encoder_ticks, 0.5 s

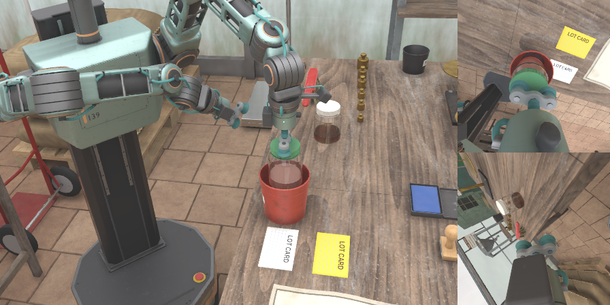R joints 113 -7 79 105 27 8 32, 358 275 1013, 6 77 -64, -5 -63 -77, 40. L joints 144 -4 -7 84 -14 -60 -121, 606 240 1065, -1 0 -100, 76 -65 -1, 0. Torso joints 628. Camera 1348 -309 1711, -72 39 -58, 52 85 -8
3334,1965,2949,3244,2357,2139,2416,40,3683,2000,1971,3007,1887,1370,666,0,628

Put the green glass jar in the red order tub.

3334,1965,2949,3245,2357,2141,2417,40,3611,1997,1974,3054,1912,1495,644,0,628
